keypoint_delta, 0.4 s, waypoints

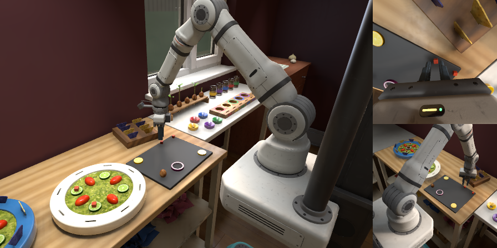R -102 551 953, 0 100 -1, 5 1 100, 20. Base. Camera 1406, 1 45 89, 100 -3 0

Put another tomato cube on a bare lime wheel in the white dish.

R501529501500501503498500503 B500500500
